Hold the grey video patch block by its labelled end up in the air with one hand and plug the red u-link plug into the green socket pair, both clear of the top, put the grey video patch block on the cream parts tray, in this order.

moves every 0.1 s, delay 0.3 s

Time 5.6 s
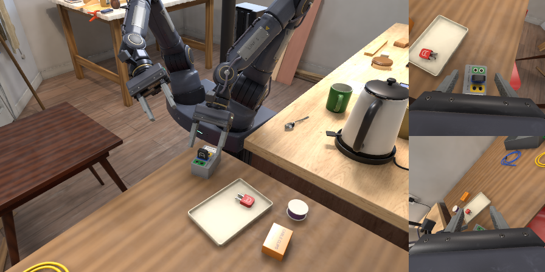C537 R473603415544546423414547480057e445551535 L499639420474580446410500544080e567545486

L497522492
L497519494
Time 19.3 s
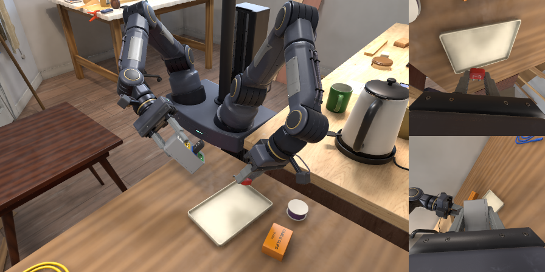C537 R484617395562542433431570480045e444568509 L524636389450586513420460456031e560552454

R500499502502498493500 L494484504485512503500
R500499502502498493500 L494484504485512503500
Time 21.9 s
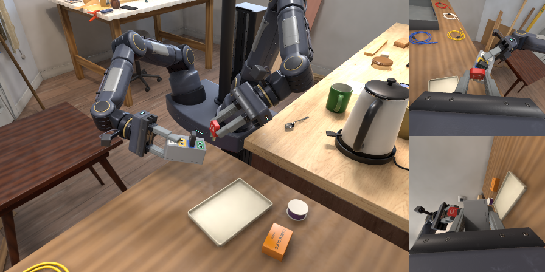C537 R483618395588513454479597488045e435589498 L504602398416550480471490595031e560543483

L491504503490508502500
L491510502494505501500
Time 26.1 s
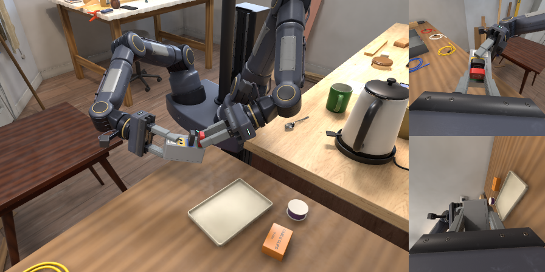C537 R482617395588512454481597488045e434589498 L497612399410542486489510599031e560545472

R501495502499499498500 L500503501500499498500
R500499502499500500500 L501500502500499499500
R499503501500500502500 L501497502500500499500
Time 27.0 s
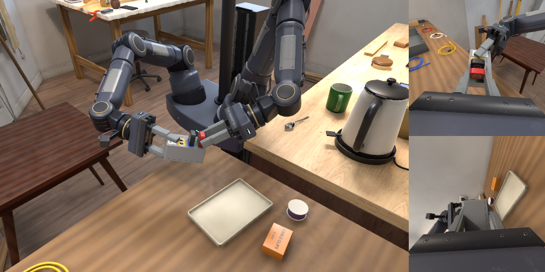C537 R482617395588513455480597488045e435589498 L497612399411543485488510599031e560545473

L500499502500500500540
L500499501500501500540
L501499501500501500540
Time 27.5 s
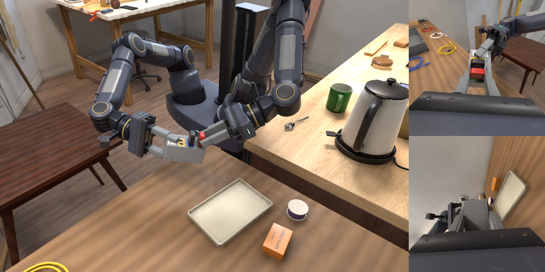C537 R482618395588513455480597488045e435589498 L497612399411543485488510599035e560545473

hold
hold
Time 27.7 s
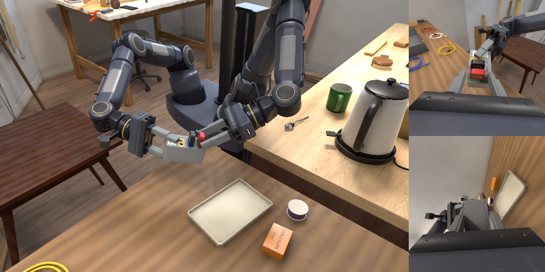C537 R482618395588513455479597488045e435589498 L497612398411543486489510599064e560545473

hold
hold
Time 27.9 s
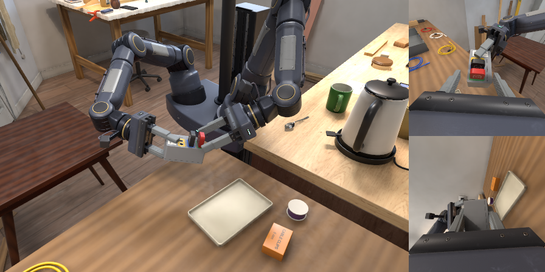C537 R482618395588513455479597488045e435589498 L497612399411543485488510599071e560545473

L499500502500500499500
L490505503500499495500
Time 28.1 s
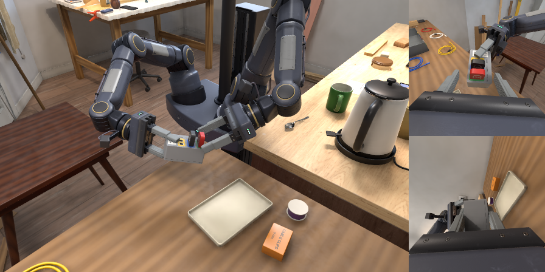C537 R482618395588513455479597488045e435589498 L497612399411543485488510599080e560545473

L480511504501499491500
L478515503501499490500
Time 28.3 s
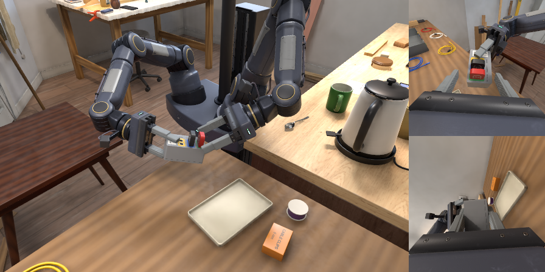C537 R482618395588513455479597488045e435589498 L497613399411544485488510599080e560545473

L484515501501499492500
L492510501
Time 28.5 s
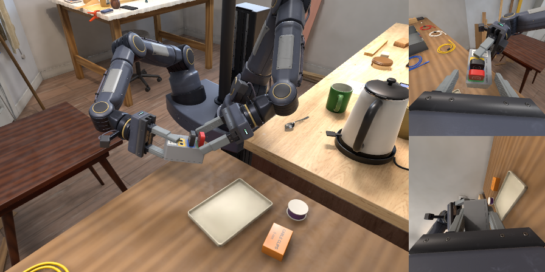C537 R482617395588513455479597488045e435589498 L492616399415550485488510599080e560545473

L497503502
hold
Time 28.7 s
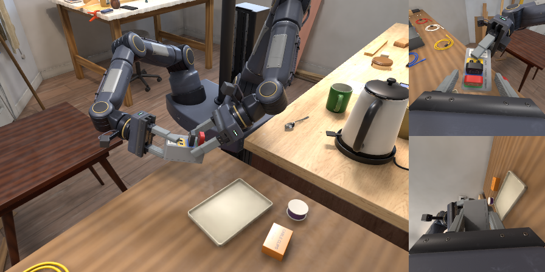C537 R482618395588513455479597488045e435589498 L489618399417554485488510599080e560545471

L500499502500500500460
L500499501500500500460
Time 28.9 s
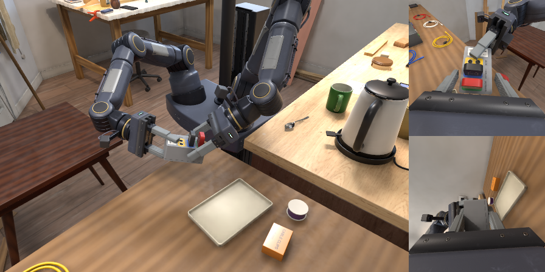C537 R482618395588513455479597488045e435589498 L489619399417554485488510599080e560545471

L500499501500500500460
hold
L500499502499500500460
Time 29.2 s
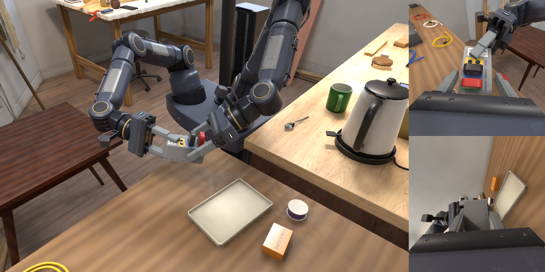C537 R482618395588513455479597488045e435589498 L489619399418554485488509599080e560545471

L500499502500500500460
L500499502500500500490
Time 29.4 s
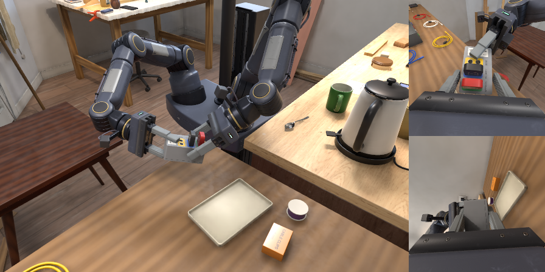C537 R482618395588513455479597488045e435589498 L489619399418554485488510599060e560545471

L500499502500501500490
L500499502500501500490
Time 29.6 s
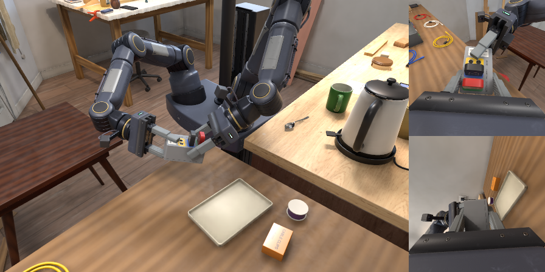C537 R482617395588513455479597488045e435589498 L489619399418554484488509599060e560545471

hold
hold
hold
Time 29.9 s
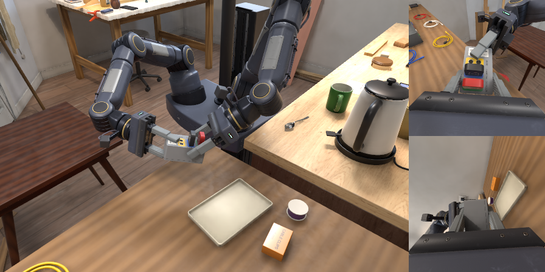C537 R482618395588513455479597488045e435589498 L489619399418554485488509599060e560545471

hold
R500498501499500499512
hold
L500499503500500500500
hold
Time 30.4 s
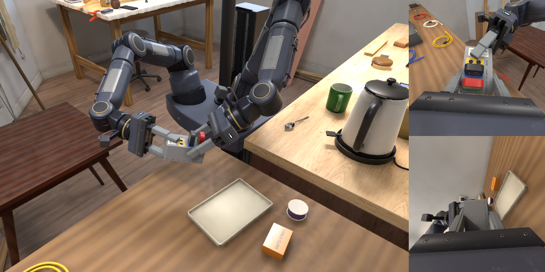C537 R482618395588513455479597488045e435589498 L489619399418554485488510599060e560545471

hold
hold
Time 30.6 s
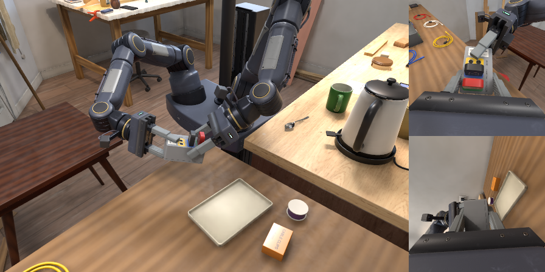C537 R482617395588513455480597487057e435589498 L489620399418555485488509599060e560545471

R492499506
R479497513
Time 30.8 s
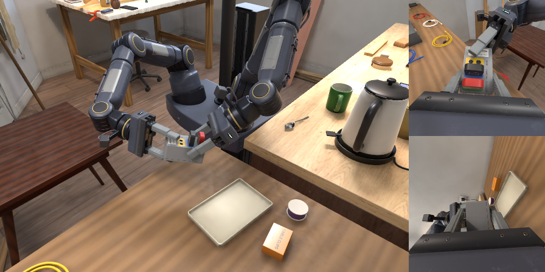C537 R482617395588512455480597487057e435590498 L489620399418555485488509599060e560545471

R469495518500500500518 L504500499500499500500
R468494519 L510503495501497499500
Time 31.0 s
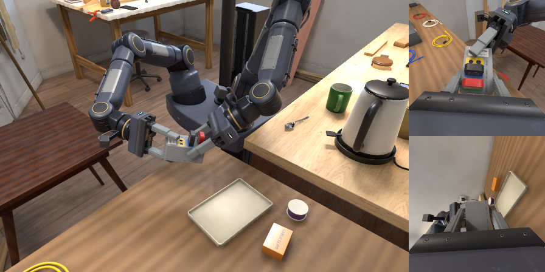C537 R480617396588512455480597487057e434589498 L489620399418555485488509599060e560545471

R472495516 L522509489502493498500
R478496513500500500500 L533514483503489497500
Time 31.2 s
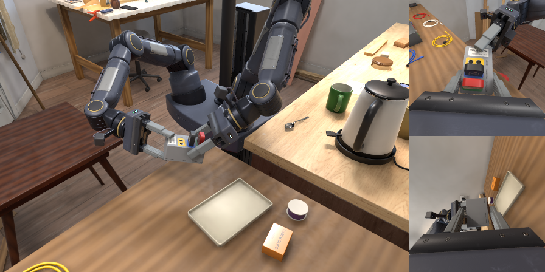C537 R473616400588512455480597487057e431588501 L490620399418555484487509599060e560545471

R483497511 L540519479505485495500
R488497508 L540520479506482495500
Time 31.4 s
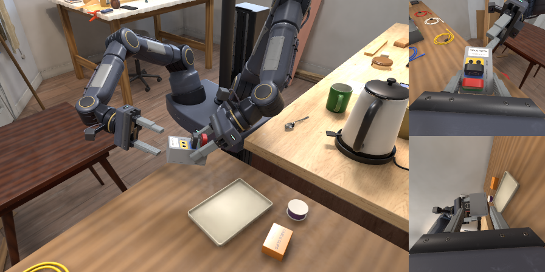C537 R469615402588512455480597487058e428587504 L493622397419556482484508598060e560546470

R491498506 L536521481506481494500
R494498505 L532522483506482494500
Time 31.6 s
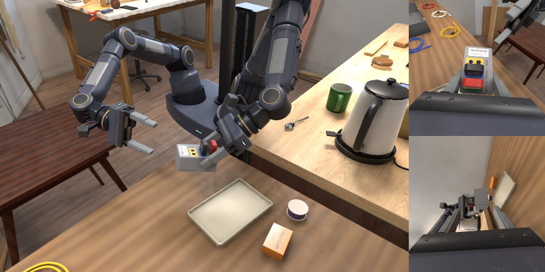C537 R465615404588512454480597487075e426586505 L503627391425561475471505596060e560546469

R496499504 L529525485506483494500
L526528487505483495500
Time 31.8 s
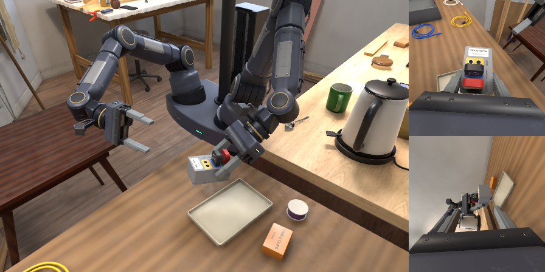C537 R463615405588512454480597488075e425586506 L508630388430564469462503592060e560546469

L520529492504486496500
L512525496502492498500
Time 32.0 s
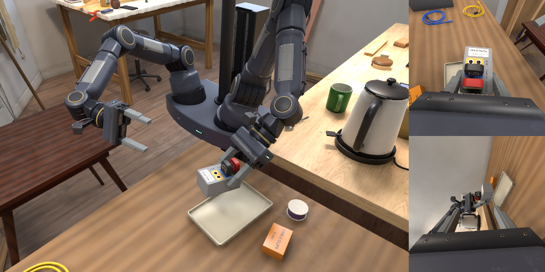C537 R462615405588512455480597488075e425586507 L514636384437568464451500587060e559546467

L505517499501497499500
hold
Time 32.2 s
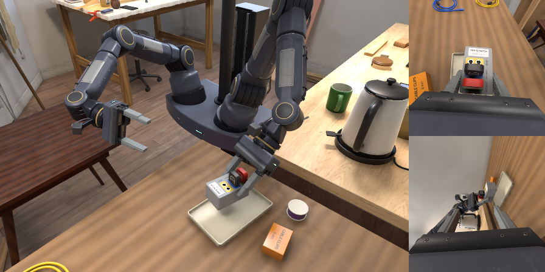C537 R462615405588512455480597488075e425586507 L518642382443571460442499581060e559547464

L500500502
hold
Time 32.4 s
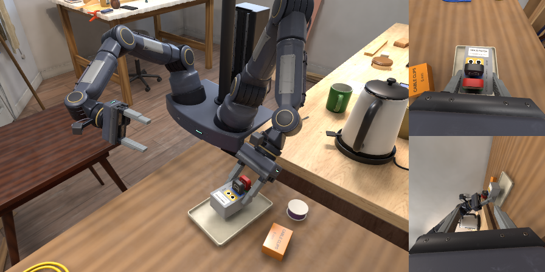C537 R462615405588512455480597488075e425586507 L520646381445572459440499580060e559548461

hold
hold
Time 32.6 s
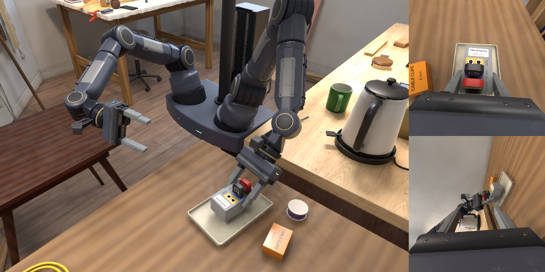C537 R462615405588512455480597488075e425586507 L520647381445573459440499580060e559549461

hold
R500500502 L500497501
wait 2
L500497502
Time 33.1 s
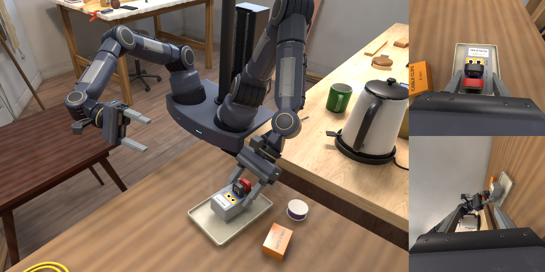C537 R462615405588512455480597487075e425586507 L520647381445573459440499580060e559549461

hold
L500499502
L499505501
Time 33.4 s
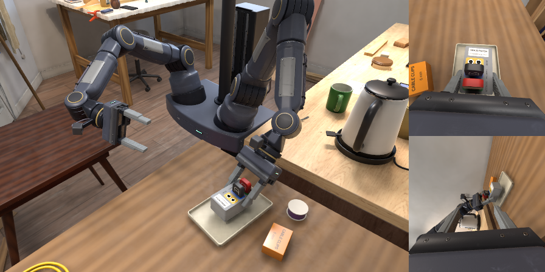C537 R462615406588512455480597488075e424586507 L520647381445573459440499580060e559548461

L499510501499501500500
L500510502
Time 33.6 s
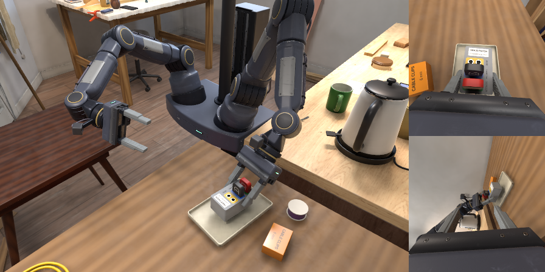C537 R462615406588512455480597488075e424586507 L519647381445573459440499580060e559548461

L501507502
L500503502
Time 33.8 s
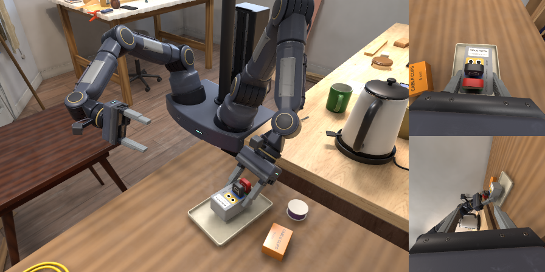C537 R462615406588512455480597488075e424586507 L519648381445573459440499580060e559549459

L500501501
L500500502
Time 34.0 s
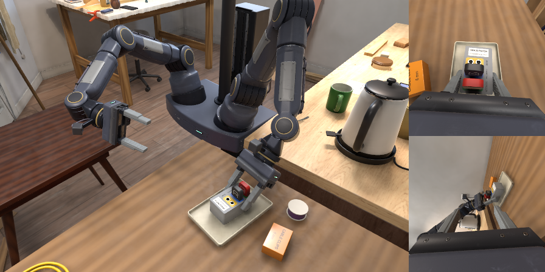C537 R462615405588512455480597488075e424586507 L519651381444572459441500580060e559550457

hold
hold
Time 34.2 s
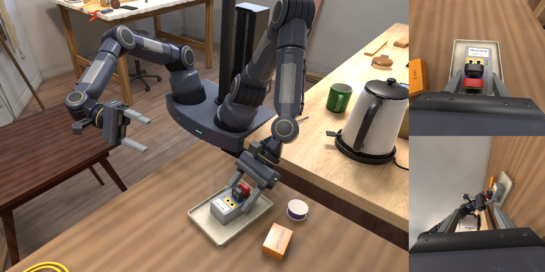C537 R462615406588512455480597488075e424586507 L519652381444572459441500580060e559550457

L500500501500500500516
hold
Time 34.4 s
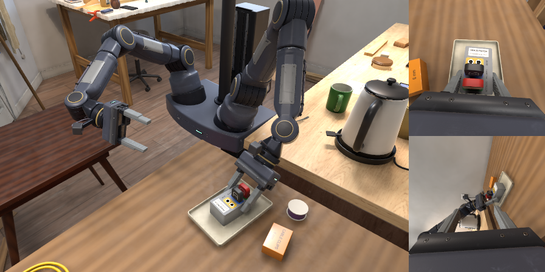C537 R462615406588512455480597488075e424586507 L519652381444572459440500580060e559550457

hold
hold
L501497502500500500514
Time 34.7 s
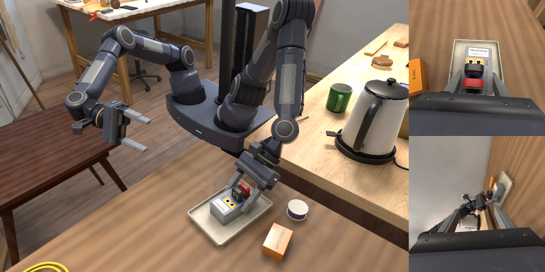C537 R462615406588512455480597487075e424586507 L519652381444572459441499580064e559550457

L504486504
L507474507
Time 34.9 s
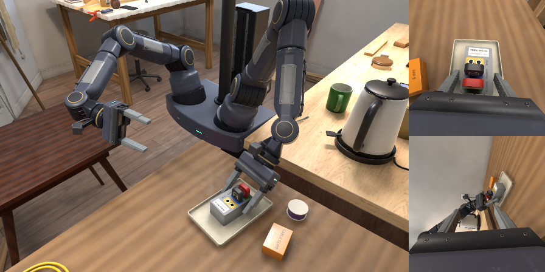C537 R462615406588512455480597488075e424586507 L519652381444572459441499580083e559550457

L509463509
L510458510
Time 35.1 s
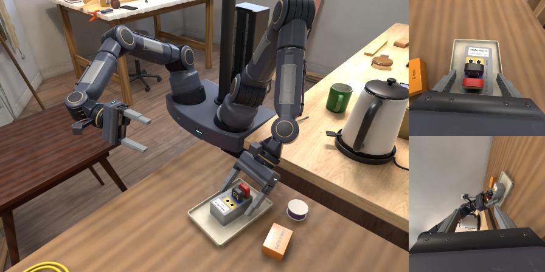C537 R462615405588512455480597488075e424586507 L520649382444572459440499580090e559549458

L511458509
L509462508
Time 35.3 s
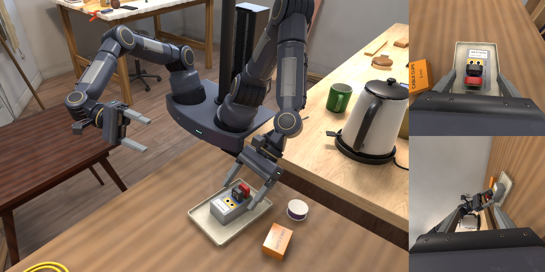C537 R462615406588512455480597487075e424586507 L522641384444572459440499580090e559547465

L507469506
L505476505
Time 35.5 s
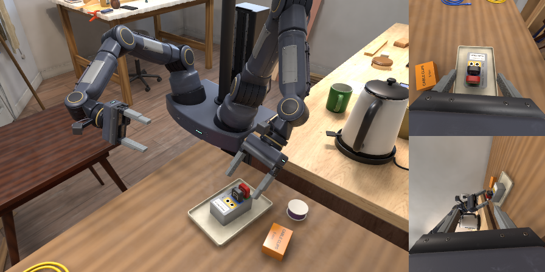C537 R462615406588512455480597487075e424586507 L524635385444572459440499580090e560545472

L503486503
L501494502
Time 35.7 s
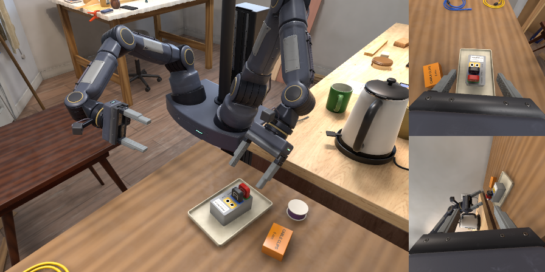C537 R462615406588512455480597487075e424586507 L525628386444572459440499580090e560544477

hold
L500499501499500500500
